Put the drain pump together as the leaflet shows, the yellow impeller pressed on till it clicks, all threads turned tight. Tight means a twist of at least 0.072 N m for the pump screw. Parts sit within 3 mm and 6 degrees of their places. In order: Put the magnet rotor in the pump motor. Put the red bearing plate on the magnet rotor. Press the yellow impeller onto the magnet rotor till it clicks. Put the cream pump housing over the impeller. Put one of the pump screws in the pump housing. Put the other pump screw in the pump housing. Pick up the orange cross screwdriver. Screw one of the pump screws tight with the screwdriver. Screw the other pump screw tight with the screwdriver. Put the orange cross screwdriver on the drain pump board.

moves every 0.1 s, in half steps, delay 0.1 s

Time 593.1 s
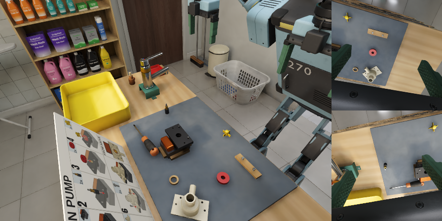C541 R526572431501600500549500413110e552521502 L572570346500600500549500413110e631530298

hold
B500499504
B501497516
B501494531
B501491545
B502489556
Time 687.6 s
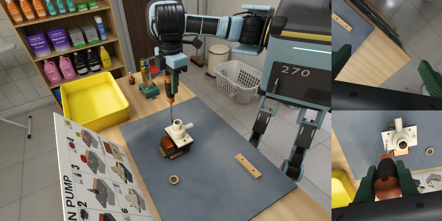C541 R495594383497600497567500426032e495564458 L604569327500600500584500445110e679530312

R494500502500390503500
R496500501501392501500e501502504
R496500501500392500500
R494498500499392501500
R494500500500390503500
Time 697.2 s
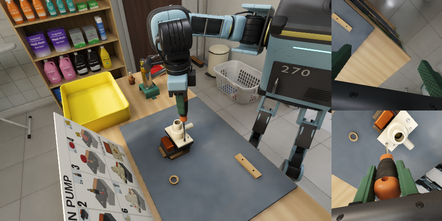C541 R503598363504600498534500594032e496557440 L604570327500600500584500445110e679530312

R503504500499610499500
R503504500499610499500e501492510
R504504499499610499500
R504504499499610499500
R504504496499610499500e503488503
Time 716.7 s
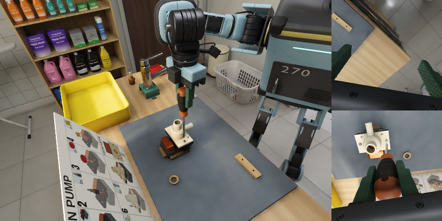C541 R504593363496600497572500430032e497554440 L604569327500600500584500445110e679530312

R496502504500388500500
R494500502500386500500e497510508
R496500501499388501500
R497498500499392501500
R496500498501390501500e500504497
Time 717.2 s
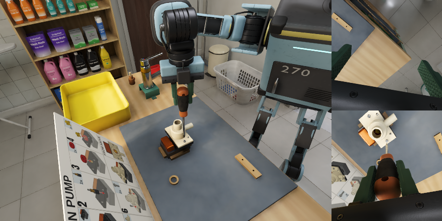C541 R503593364501600495596500529032e496558441 L604570327500600500584500445110e679530312

R495500497501388501500
R496498496499388501500
R497500497499388501500e500504492
R497502497500386500500
R499500496500386500500
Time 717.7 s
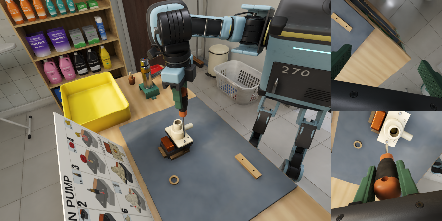C541 R502593363505600499521500598032e496559438 L604569327500600500584500445110e679531312

R500500494499386501500e502502485
R500500494499390501500
R500498497499428501500
R501500499500472500500
R500500500500494500500
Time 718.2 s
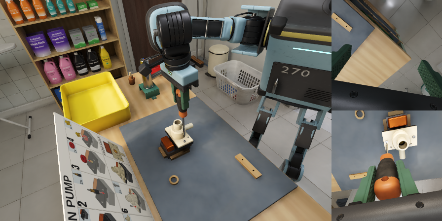C541 R502593362504600502447500585032e497560435 L604570327500600500584500445110e679531312

R500500500
hold
R500512500
R500526500
R500528500
R501522501500502500500
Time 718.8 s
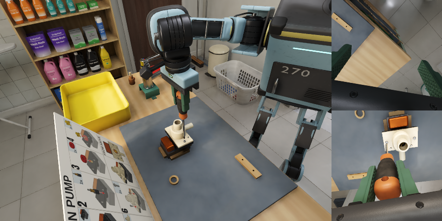C541 R502598362504600502447500585032e496562436 L604570327500600500584500445110e679531312

R500512503500538500500
R498506504500586500500e497496511
R498504504501610499500
R500504506501614499500e498496515
R501504504500612500500
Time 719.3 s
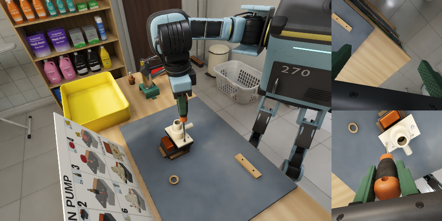C541 R502599363505600499508500600032e496562439 L604570327500600500584500445110e679530312

R503504503500612500500e499494514 Le501498501
R501504501500610500500
R501504501500610500500
R503504500500610500500e501492507
R503504500500610500500
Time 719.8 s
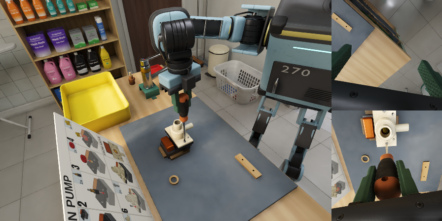C541 R503599364502600496591500541032e496561441 L604570327500600500584500445110e679530312

R503504497500608500500
R503504497500610500500e503488500
R503504497499610501500
R502504496499610501500
R500504494500612500500
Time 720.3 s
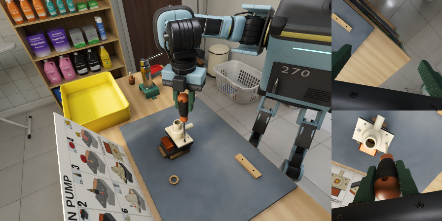C541 R505599364497600496582500442032e496558441 L604570327500600500584500445110e679530312

R500504494500612500500e503490489
R500504494500614500500
R498504494500616500500e505486490
R498504494501614501500
R496504496501616501500
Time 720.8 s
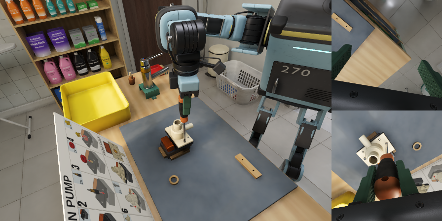C541 R505599362496600501487501401032e497555437 L604570327500600500584500445110e679530312

R496504496501614501500e503494492
R495504497500616500500
R496500498500594500500
R497492500501540501500e504486502
R500480500500480503500e504484502
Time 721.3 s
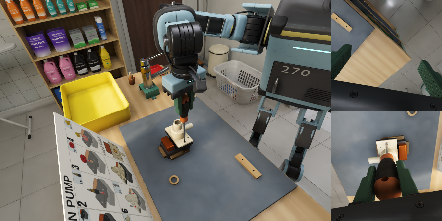C541 R504599361499600504412501453032e498553436 L604570327500600500584500445110e679530312

R503468503500430503500e503490500
R504472504500398500500e500498503
R503484503500388500500e498502507
R501496504500388500500
R501500504500388500500
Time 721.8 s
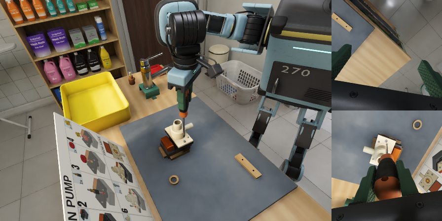C541 R505593362496600502471500404032e498553437 L604570327500600500584500445110e679530312

R500500506500388500500
R500500506500388500500e497506511
R498500504499388501500
R497498503499386501500
R496500504501386501500
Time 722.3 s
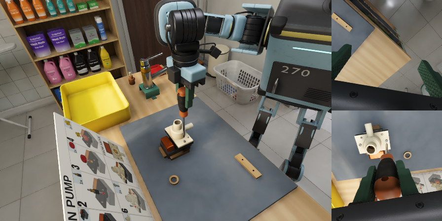C541 R504593363497600496570500429032e497557440 L604570327500600500584500445110e679530312

R494500502501388501500e498504507
R496500501499386501500
R496500501499386501500
R496502501501388501500
R496500498501386501500e500504492
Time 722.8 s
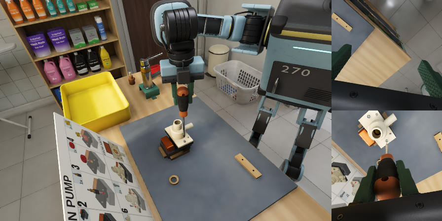C541 R503593364501600495596500528032e496560441 L604570327500600500584500445110e679530312

R496500496499386501500
R496498496499388501500
R497500497500388500500e502502490
R499500496501386501500
R500498494499386501500
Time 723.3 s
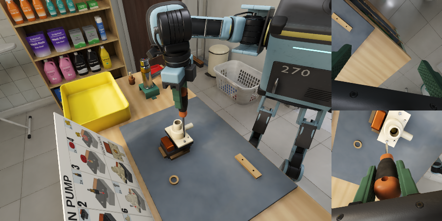C541 R502594363505600499521500598032e496560437 L604570327500600500584500445110e679530312

R500500494499386501500e502502485
R500500497500406500500
R501500499500450500500
hold
R500500500500498500500
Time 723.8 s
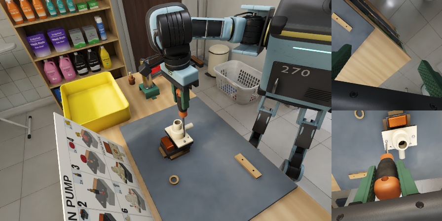C541 R502594362504600502447500585032e497561435 L604570327500600500584500445110e679530312

hold
hold
R500514500
R500528500
R500530500
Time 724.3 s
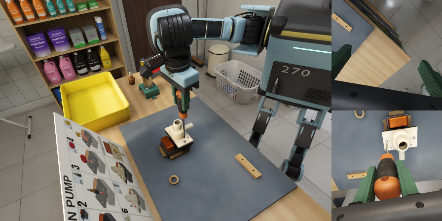C541 R502597362504600503447500585032e496563435 L604570327500600500584500445110e679530312

R500522500500508500500
R501510501500548500500
R500504503500592500500e498494513
R498504504500612500500
R498504504499616499500
